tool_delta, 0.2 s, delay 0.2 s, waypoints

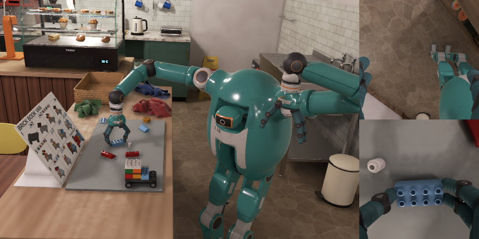R -277 773 1509, 0 100 -1, -88 0 -48, 57, tips 0 -37 145, 12 37 147, -12 37 146. L 372 467 1037, 0 100 0, -72 0 69, 126, tips 0 75 145, 12 -74 147, -12 -74 147. Base. Camera 807, 2 39 92, 100 -5 0

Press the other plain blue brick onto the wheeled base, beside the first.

R523501470500500500485t500530492i500476495m500476495 L500500501500500500500 B500500500
